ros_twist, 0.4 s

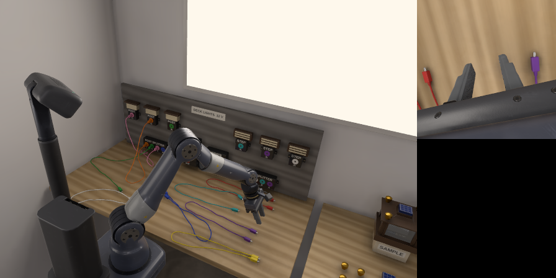R 466 -387 80, 10 -35 -93, -100 -2 -10, 39. Base. Camera -566 -613 1037, 79 38 -49, 45 -89 4

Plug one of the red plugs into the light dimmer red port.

twist: {linear: {x: 0.273, y: 0.037, z: -0.011}, angular: {x: -0.16, y: -0.18, z: 0.03}}
gripper: {position: 0.036}
cmd_vel: {linear: {x: 0.000, y: 0.000}, angular: {z: 0.000}}
